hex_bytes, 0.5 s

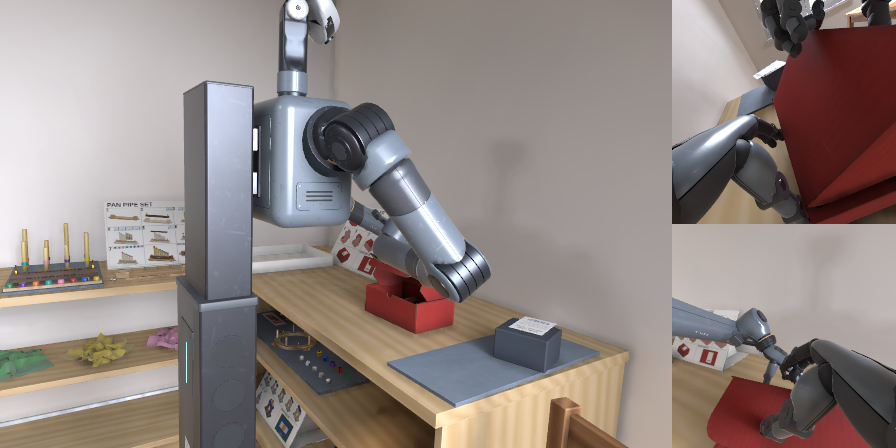R 203 262 1315, -20 75 64, 81 -24 53, 69, tips 19 3 123, 27 88 125, 6 89 124, -13 40 66. L 280 390 1414, -17 98 -13, -63 -1 78, 96, tips 17 11 123, 29 -104 124, 6 -105 125, -13 -40 67. Base. Camera 1216, 0 13 99, 100 -3 0

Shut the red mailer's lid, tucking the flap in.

73B7E18C64087F04967CF8158BC8008007998008007967F37FE8087BE8207BF8018028018190088008008008027EF7FE800800800800800800800800800
